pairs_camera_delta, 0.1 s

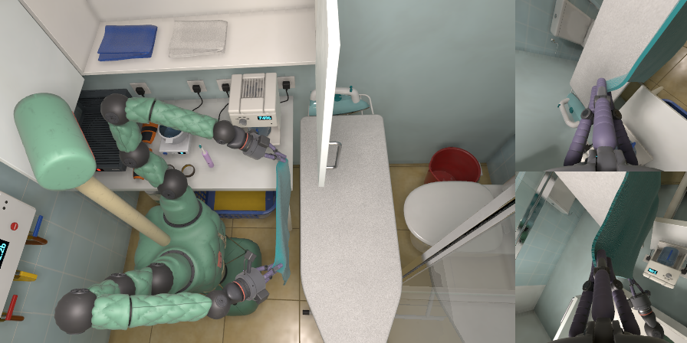R 64 306 1144, 73 -26 63, -54 33 77, 5. L 89 -47 1288, 83 34 44, -40 92 4, 5. Camera 2297, -12 -43 -89

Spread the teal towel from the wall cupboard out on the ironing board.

R: position x=+5 y=+4 z=+9 rotation rx=+0.0 ry=-0.5 rz=+0.2 grip=-5 | L: position x=+5 y=+5 z=+10 rotation rx=+0.0 ry=-0.5 rz=+0.2 grip=-5
